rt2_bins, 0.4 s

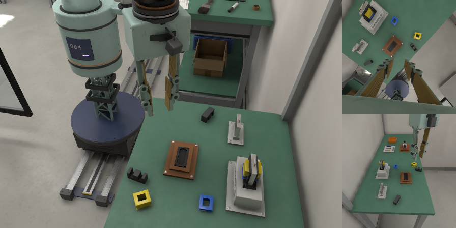R 694 526 215, -1 0 -100, 53 -85 0, 42. Camera 1191 649 676, -70 -13 -70, -19 98 1

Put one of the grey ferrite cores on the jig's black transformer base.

0 161 111 97 128 129 187 195
